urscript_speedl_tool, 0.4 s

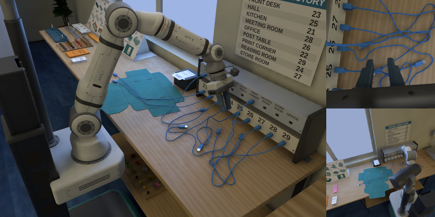R 254 593 919, 28 91 -31, -73 -1 -69, 25. Base. Camera 745, 0 55 84, 100 0 0

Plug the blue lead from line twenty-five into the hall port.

speedl(in_tool([-0.019, 0.032, 0.006, -0.28, 0.00, 0.63]), a=5)
rq_move(198)
set_base([0.000, 0.000, 0.000])
